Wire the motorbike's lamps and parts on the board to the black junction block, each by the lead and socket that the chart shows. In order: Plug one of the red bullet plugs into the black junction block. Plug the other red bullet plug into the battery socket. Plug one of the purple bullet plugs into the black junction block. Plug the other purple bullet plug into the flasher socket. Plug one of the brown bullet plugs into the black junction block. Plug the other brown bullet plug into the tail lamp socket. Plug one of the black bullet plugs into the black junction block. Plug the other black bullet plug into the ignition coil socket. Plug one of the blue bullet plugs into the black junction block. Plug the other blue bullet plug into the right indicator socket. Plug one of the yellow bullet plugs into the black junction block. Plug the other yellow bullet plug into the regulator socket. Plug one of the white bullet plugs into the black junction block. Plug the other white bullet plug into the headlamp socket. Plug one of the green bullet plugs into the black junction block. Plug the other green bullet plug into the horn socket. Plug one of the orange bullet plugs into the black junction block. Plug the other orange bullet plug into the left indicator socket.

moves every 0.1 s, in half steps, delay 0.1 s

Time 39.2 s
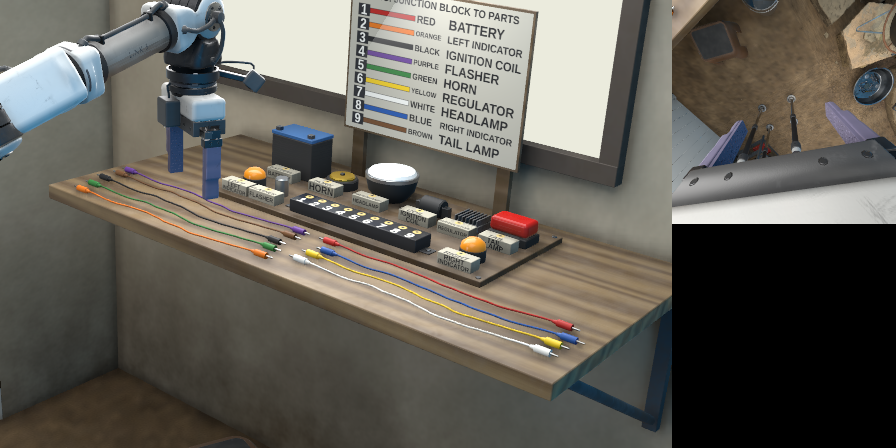C521 R455618590501600500550499414110e405580519

hold
B504498500
B513494500
B526488500
B540482500
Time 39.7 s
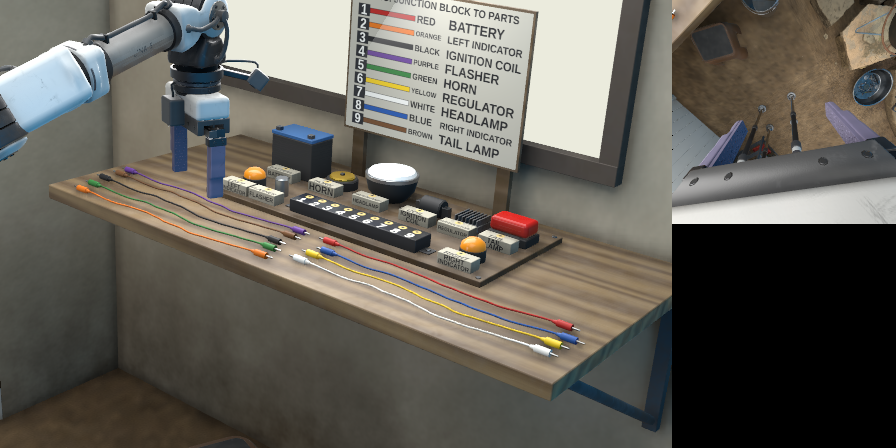C521 R458618591501600500550499414110e407580519

B550477500
B557475501
B559474501
B558474500
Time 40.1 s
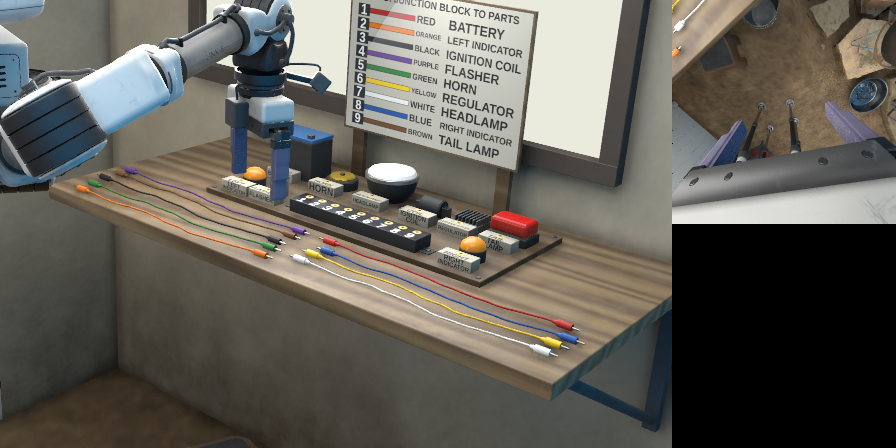C521 R481618593501600500551499414110e427580521

B553475500
B546479500
B535484500
B522490500
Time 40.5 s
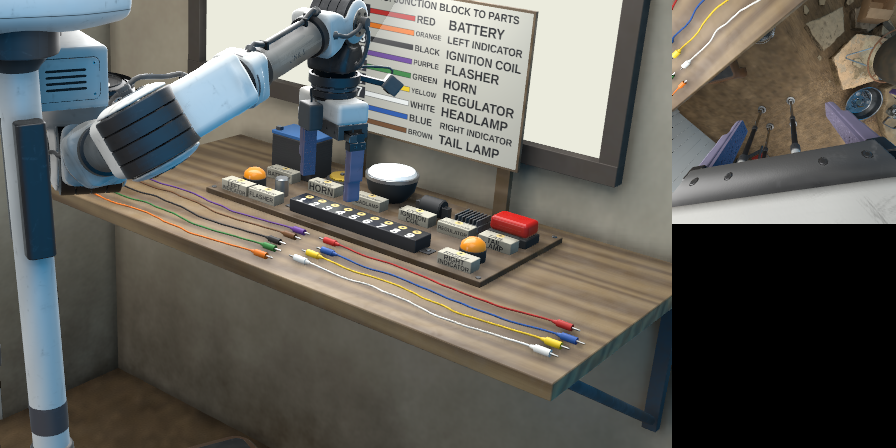C521 R504619596500600500551500414110e452580524

B509496500
hold
hold
hold
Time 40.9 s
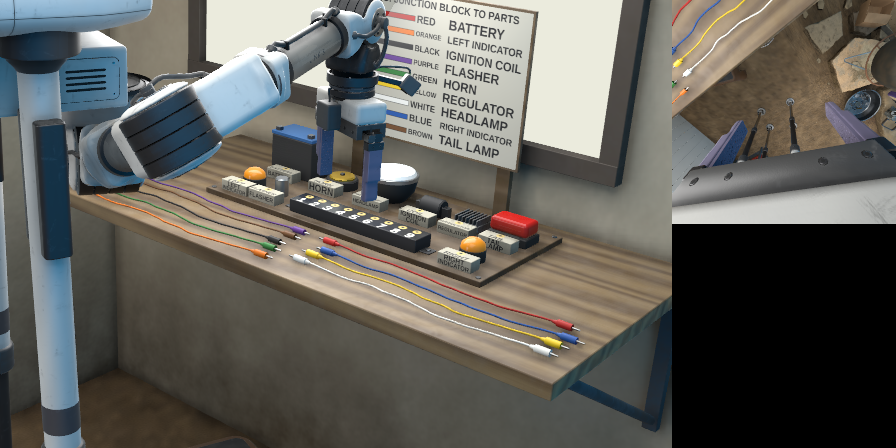C521 R508618596500600500551499414110e458580525

hold
hold
hold
R500506513499504504460
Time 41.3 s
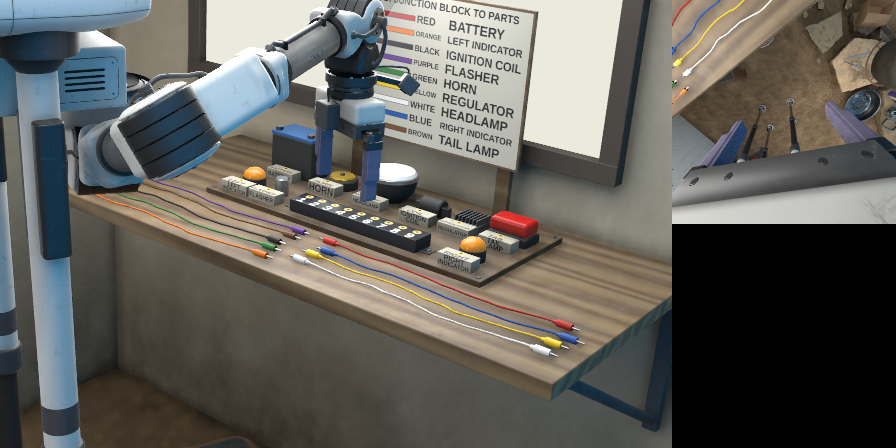C521 R508618596501600500551499414110e458580525

R499512529496510507460
R498522552494518511460
R494528570493526515500e567486545
R494536584491530520460e589500556
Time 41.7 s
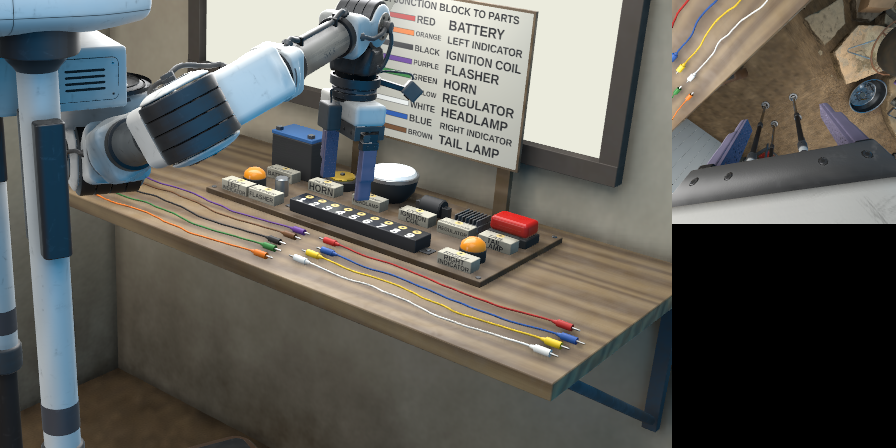C521 R507622603495600497543499410089e463577529

R496540591493532523460
R497540594494532523460
R495538593494534523460e579516568
R495540593496534524460e580538566
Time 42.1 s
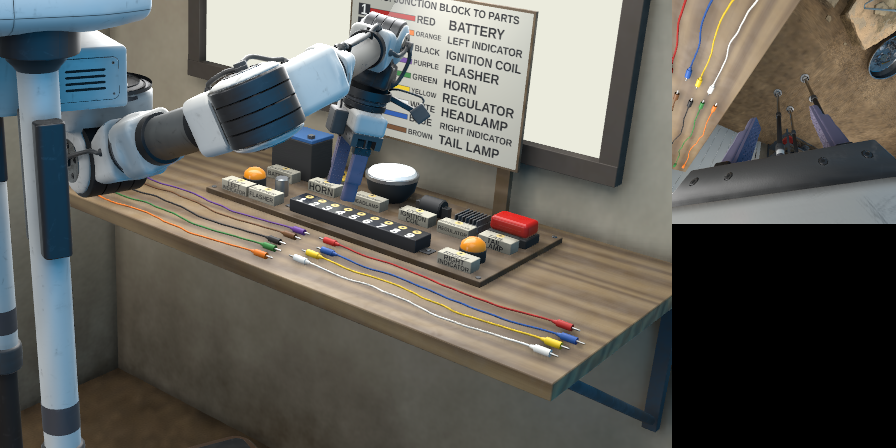C521 R507629622478597495521500402067e480577542

R497542594499534523468
R497540594501534523500
R495538593501532523500
R497540594503532524500
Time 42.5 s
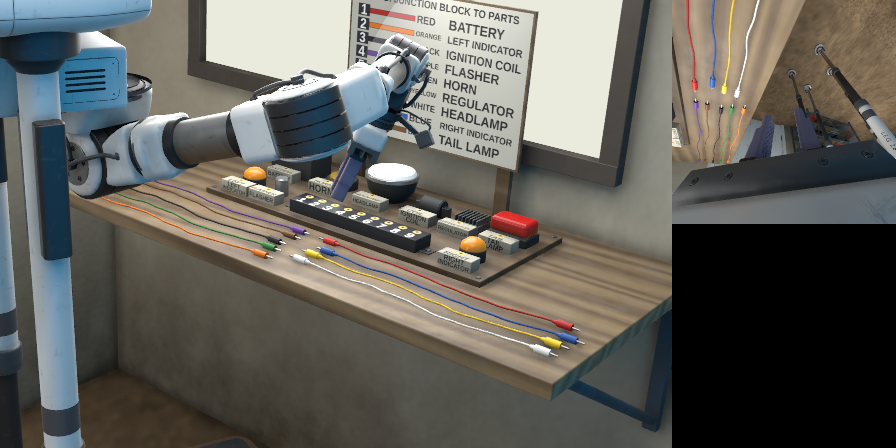C521 R506638641461592501497500400028e495583555

R497542594505534523500e540536553
R498540592505534523500
R498540592508534521500
R498540592510534522500
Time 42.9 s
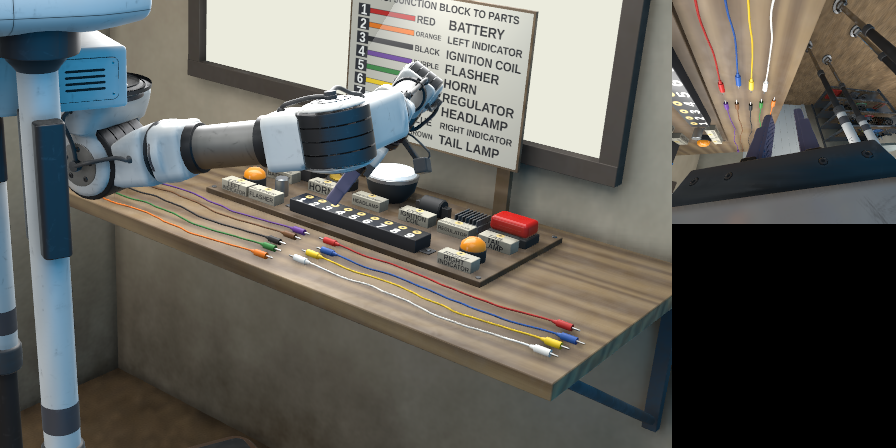C521 R505646660448584514474500403028e504591567

R499542592510534522500e522552535
R499548594510534522500e520552536
R499554594513534519500e518560535
R499562588513532517500e514564530
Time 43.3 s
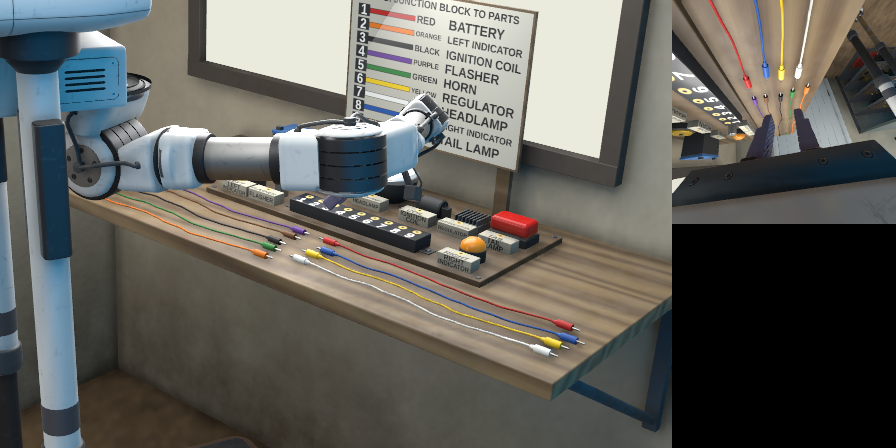C521 R505655679441574532452499412028e509602576

R500564578512528514500
R500554559510520509500
R500538538507512504500
R500520519504506501500
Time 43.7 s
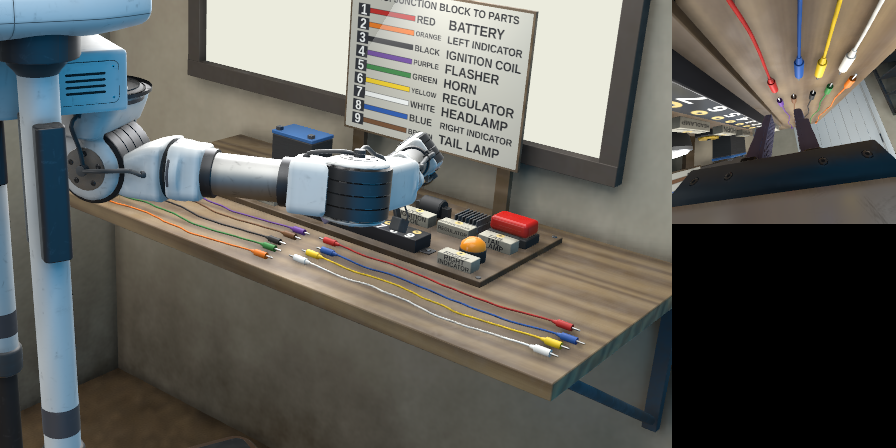C521 R505667693441565547438500421028e511614582

hold
hold
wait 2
R503514499500500500492
R503528499
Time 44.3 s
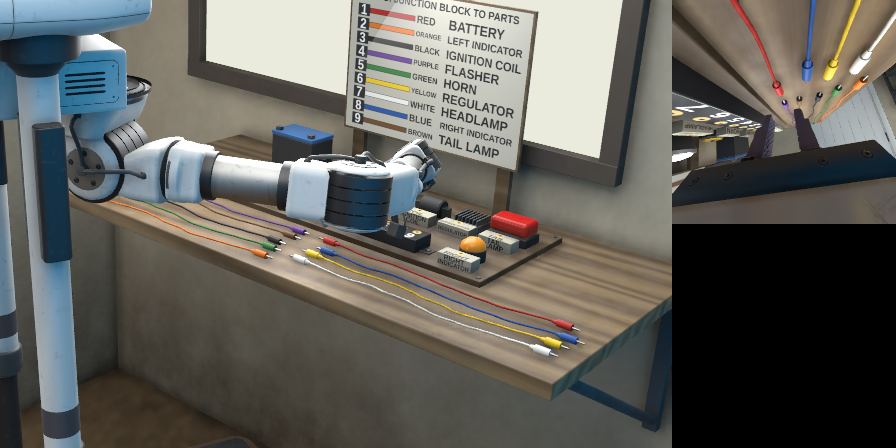C521 R505668695441565548437501422028e511617583

R503536499
R503536499
R503530499
R500524500
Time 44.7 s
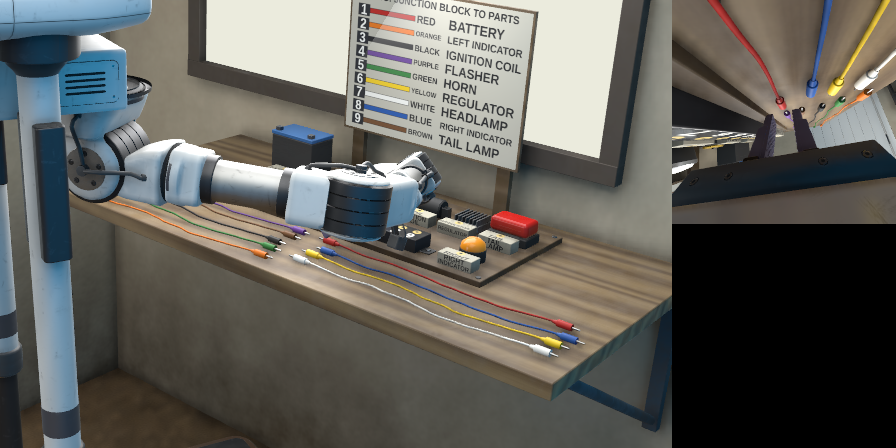C521 R505675695441565548437500422020e511621583

R500514500
R500508500
hold
hold
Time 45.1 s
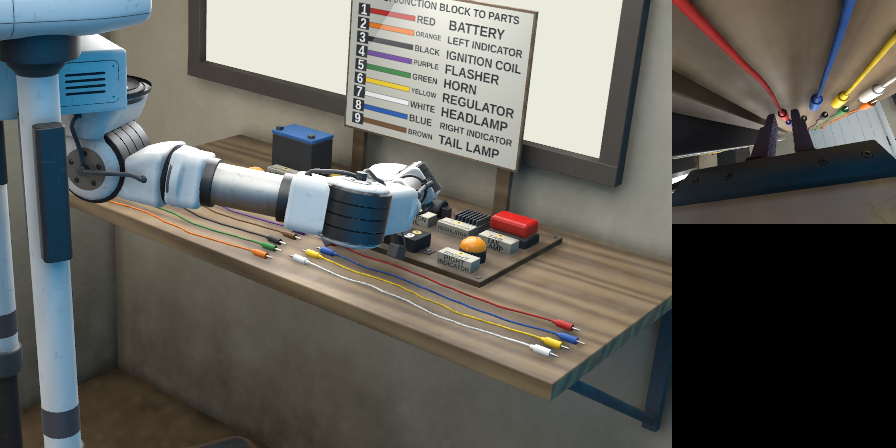C521 R505678695441565548437501422020e511623583

R500500500500500500480
hold
hold
hold
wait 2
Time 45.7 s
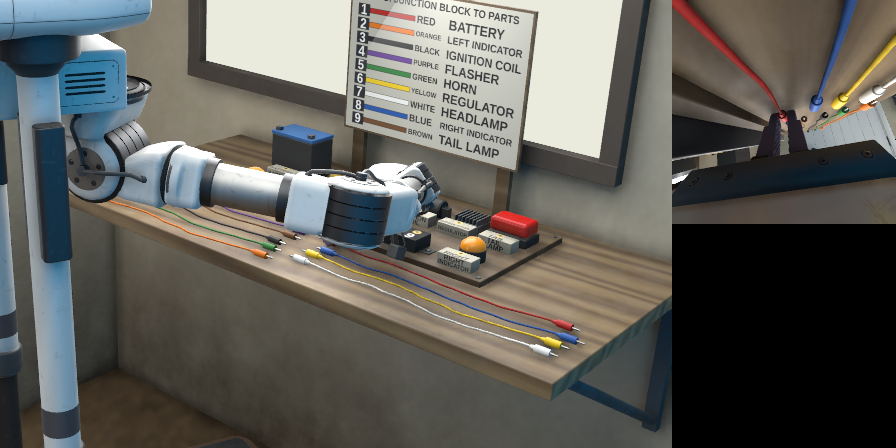C521 R505678695441565548437501422011e511623583

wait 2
R496490499499498497500
R490478497496492494500e504468508
R482462496491486489500e506446515
R476454496488480484500e505434523
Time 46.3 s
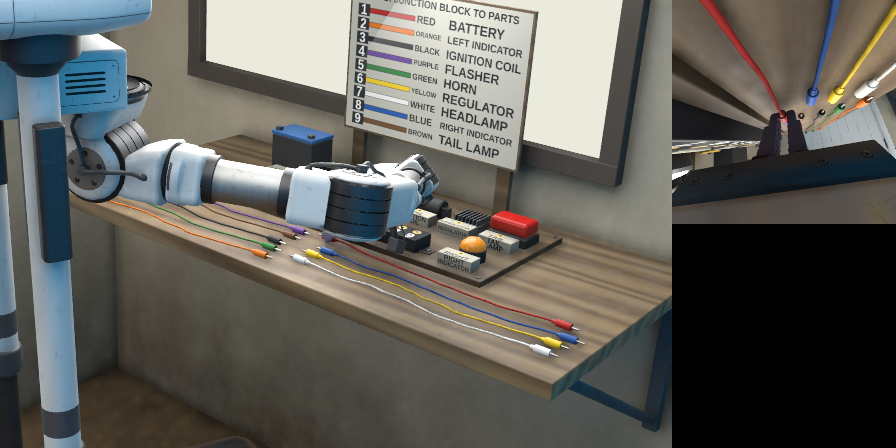C521 R504675694441567545440501420010e511620584

R472454497488476479500
R469460498487472477500
R468468502487472477500
R467474504487472475500
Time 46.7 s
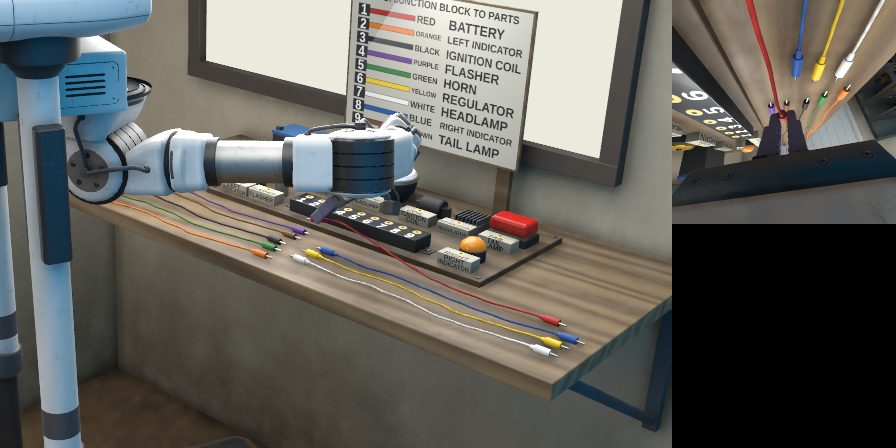C521 R498667694446579529454501411010e512607589

R468476508490472474500
R468476513490472474500
R470476520492472474500e490444556
R469476524494472473500
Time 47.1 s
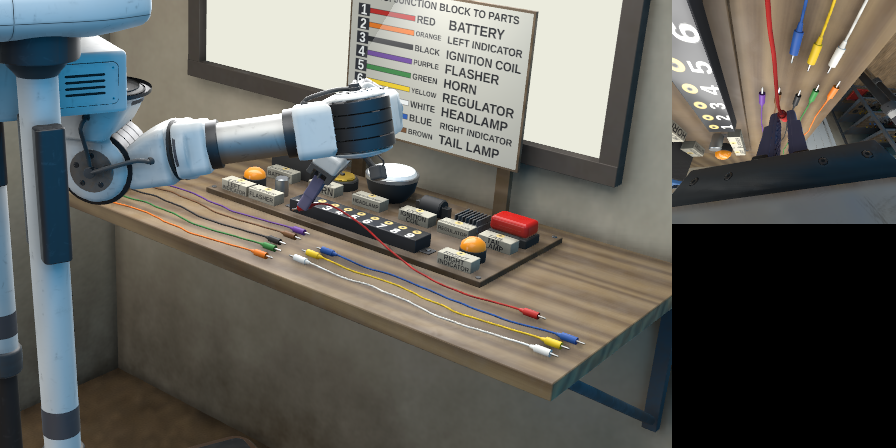C521 R492662696457590513473500404010e511596599

R470478526497472472500
R472478527497472472500e487472553
R472478527497472472500e490486551
R472478529499472472500e492498550
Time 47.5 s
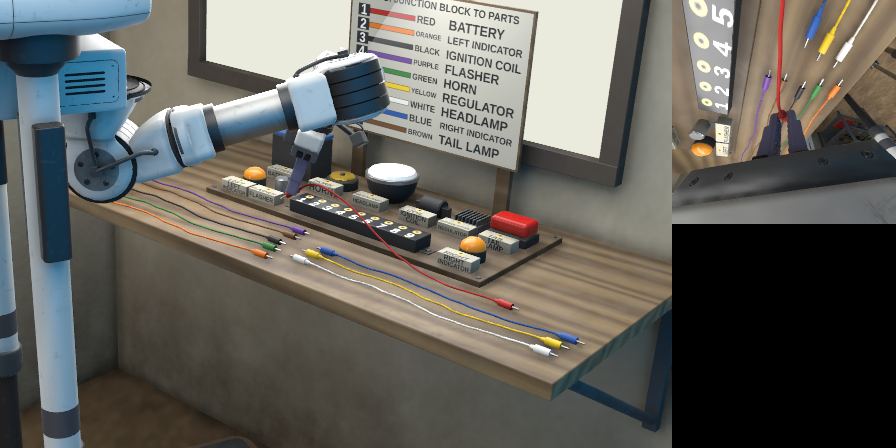C521 R486657701474597503492501400010e509586610

R476480530500472473500e493500546
R480484529501472471500e490494545
R486488529503472472500e491500539
R491490529505474472500e493504535
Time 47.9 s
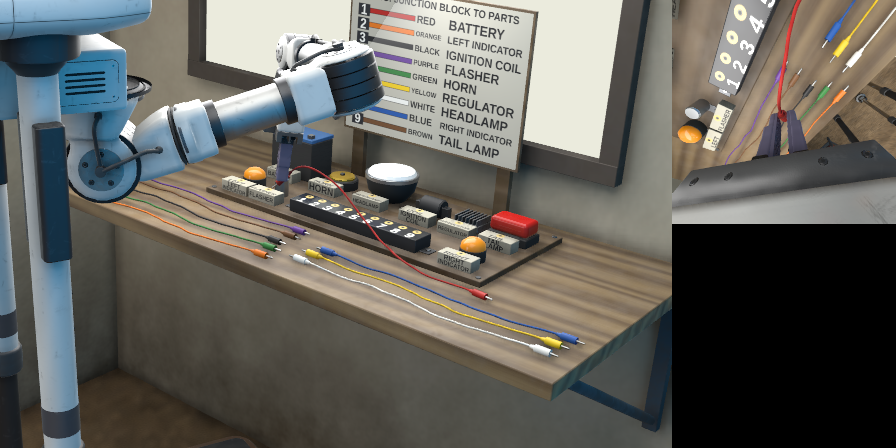C521 R482654707494600500513500401010e507586620

R499492529507474473500
R505496529507472473500
R512500529509472473500e496506520
R515502530511472474500e501518515
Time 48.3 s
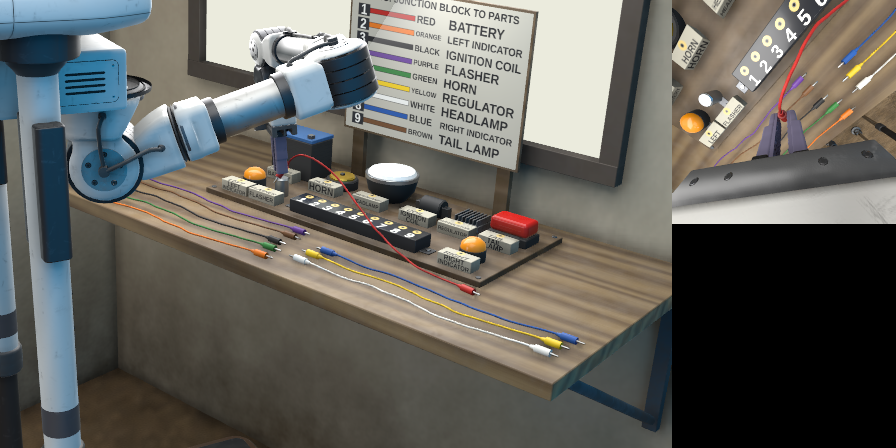C521 R482652713513599504531500405010e505585626

R518502529512472475500e501512509
R518502529512472475500e496496505
R516502528514472475500
R518504529514472475500
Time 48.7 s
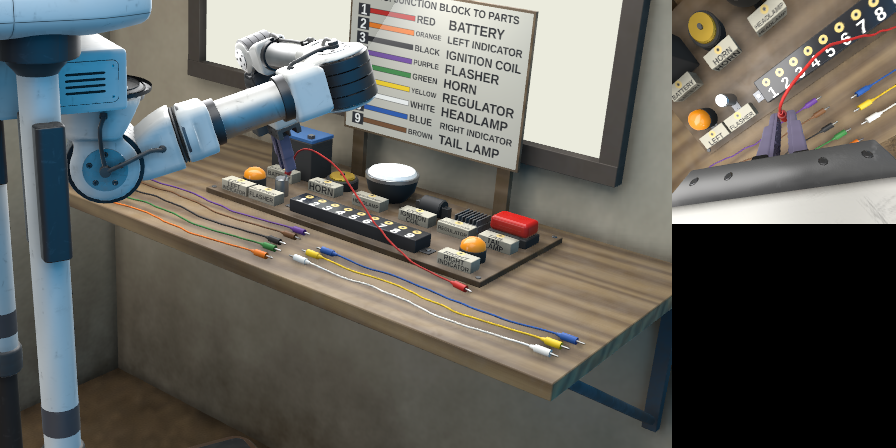C521 R485653719528594517550500413010e505587628

R519504527516472476500
R519504527518472476500
R519504525519472479500
R519506525519474481500
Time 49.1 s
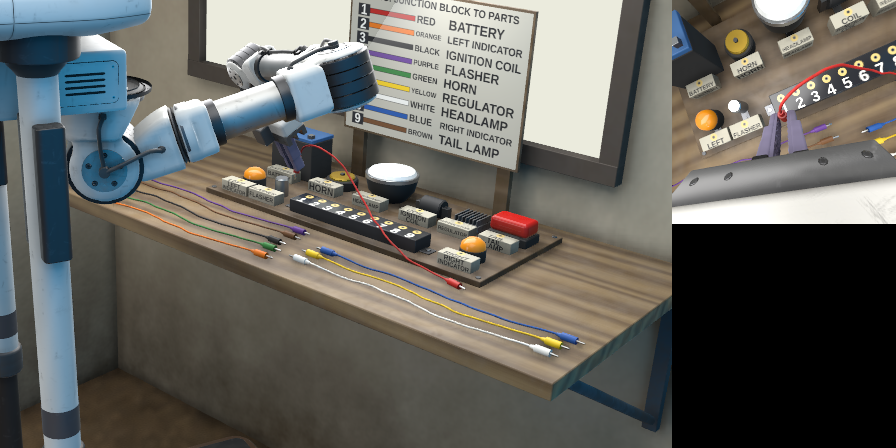C521 R489653725539586534566500425010e505587627

R520518528518476483500e509512484
R520528528518480485500
R518534523511486491500
R512534514
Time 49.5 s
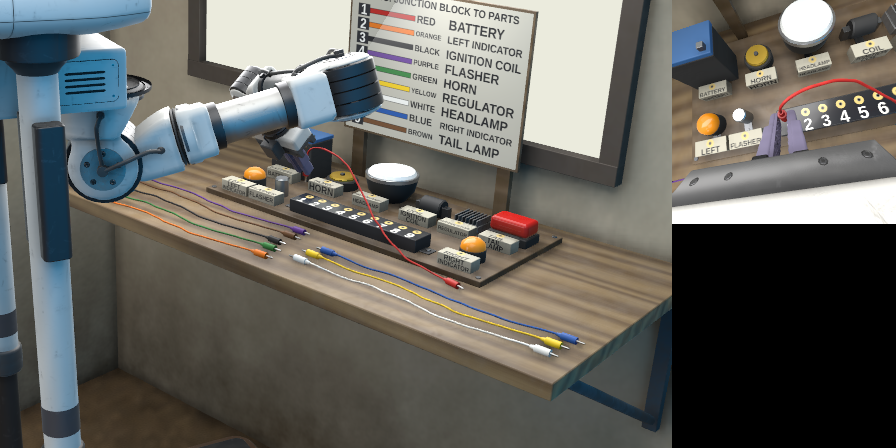C521 R493657730542576550577500436010e507589624

R508524509
hold
hold
hold
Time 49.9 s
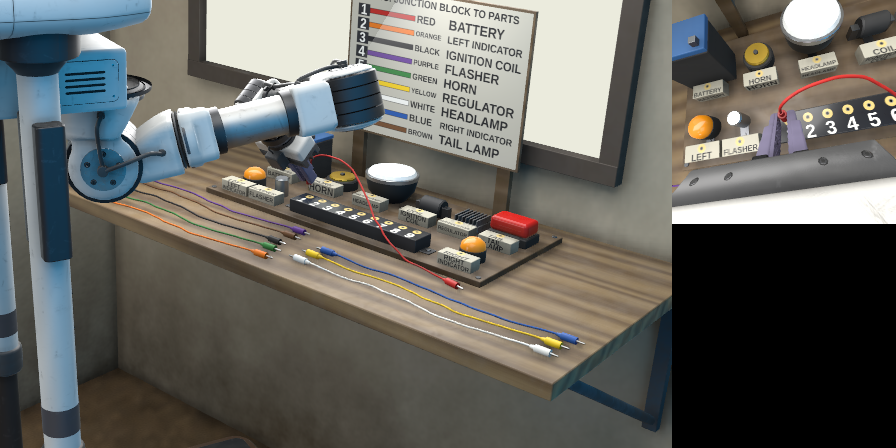C521 R494661732541575551578500437010e508593624

hold
hold
hold
R503504499
R503508497501500498500
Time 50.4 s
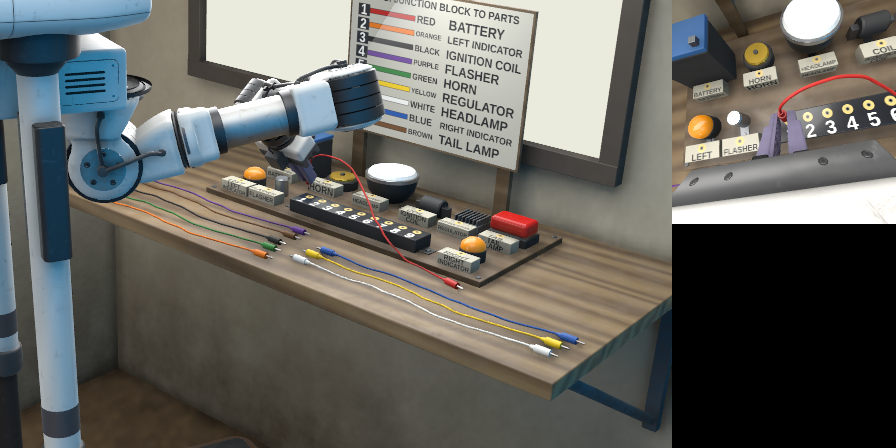C521 R494661732541575551578500437010e508593624

R503512497
R503512499
R502512501
R500512500e499500504
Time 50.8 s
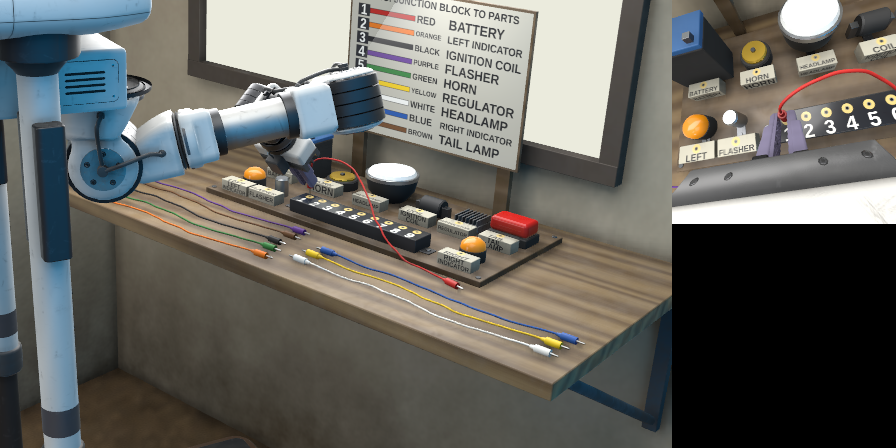C521 R495663731542575551578500437010e509595624

R500512500
R500512500
R500512500
R500516500
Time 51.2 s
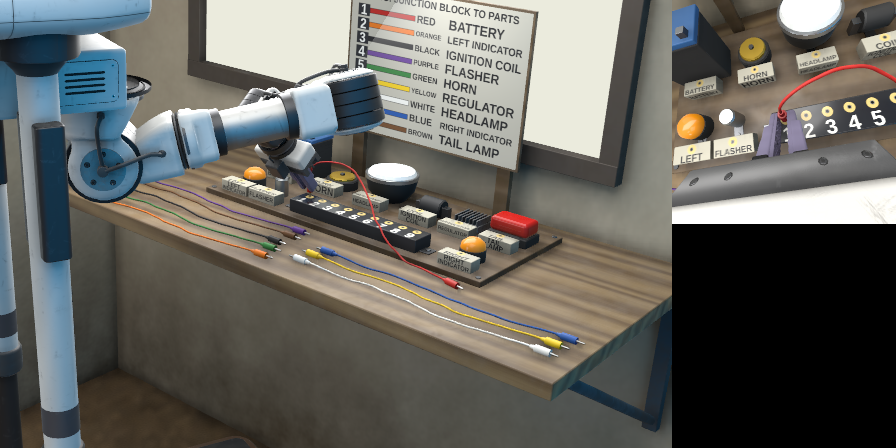C521 R495665731542575551578500437010e509595625

R500518500
R500518500
R502522501
R502524501
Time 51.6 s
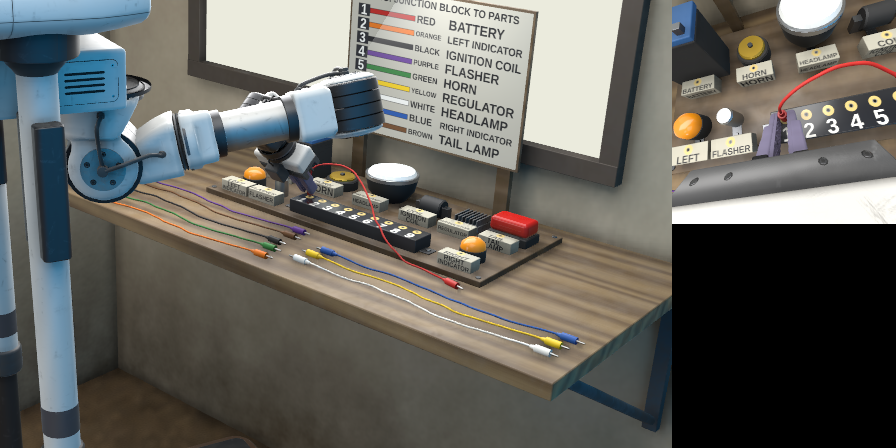C521 R495667731542574552578500437010e509597625

R502524501
hold
R500512500
R500508500
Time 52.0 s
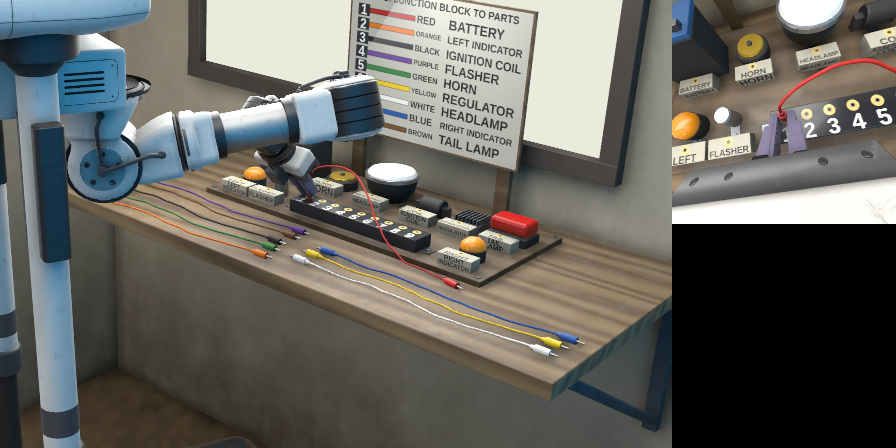C521 R495668731543574552578500437010e509598625

R500502500
R500498500
R500496500
hold
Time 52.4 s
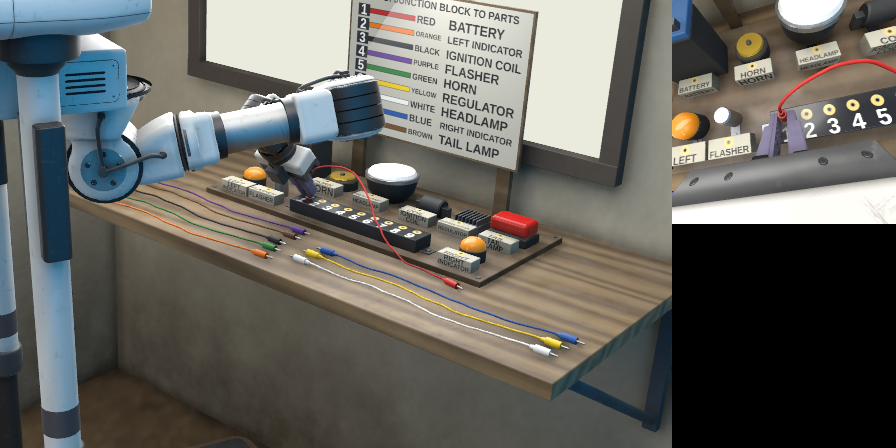C521 R495668731542575551578500437010e509597625

hold
R500496500500500500513
hold
hold
hold
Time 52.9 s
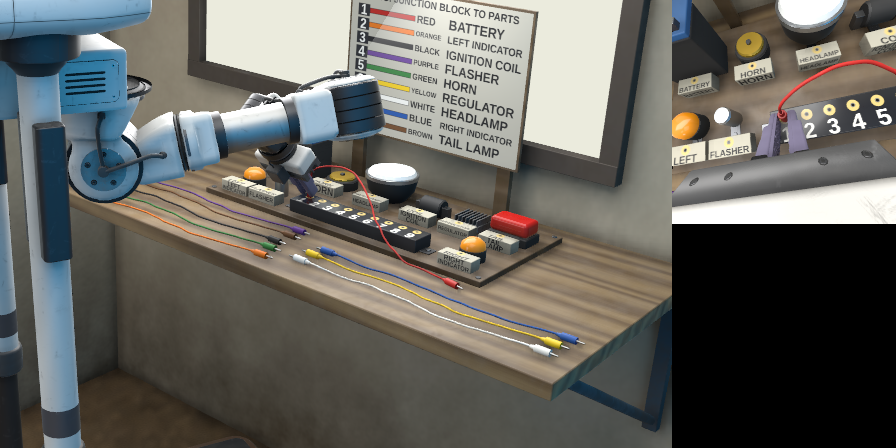C521 R495667732542575551578500437019e509597625

R499498497
R493486489e498484493
R487472477497498501500e498468480
R484458459494492506500
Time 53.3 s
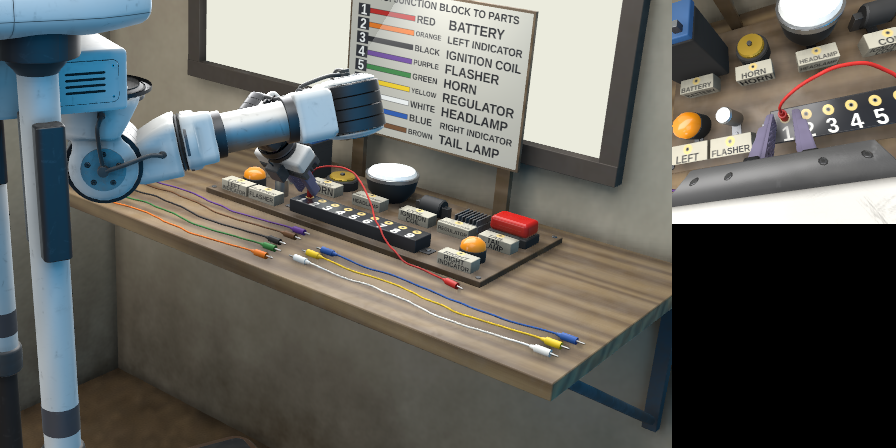C521 R495666731542575551578500437023e509596624

R487454443486486510500
R501460433481480513500
R510470432476476515500e506488422
R516474432474474517500e508508425
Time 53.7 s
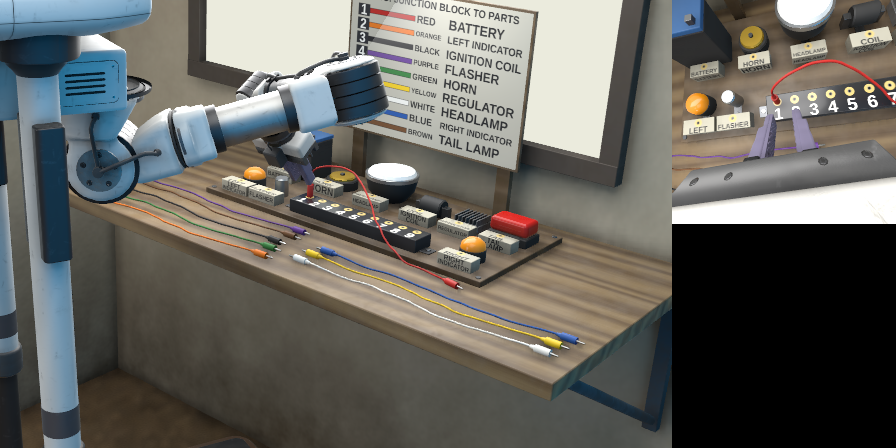C521 R492658720533581548583499444023e509588613

R518476430472474516500
R519476428470474514500
R518476430470474514500
R522480433469474511500
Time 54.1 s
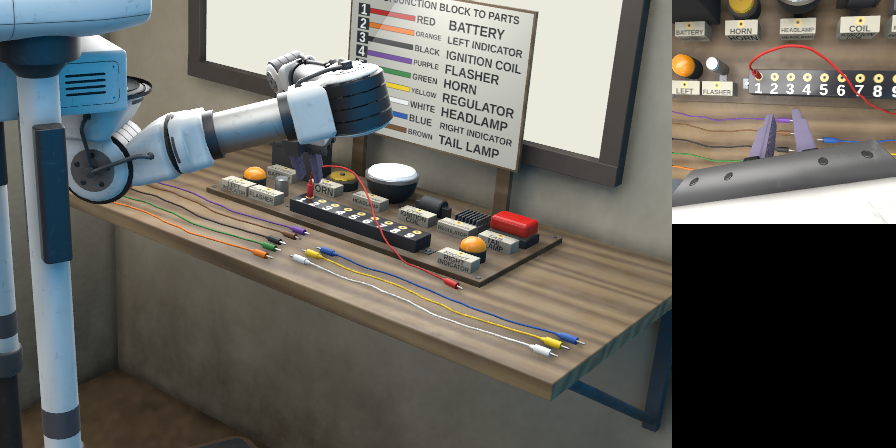C521 R495653706517592536592499460023e510588599

R527484435469474511505e497492478
R534488440468474508500e496488486
R539492443468474507500
R546498450468474507500
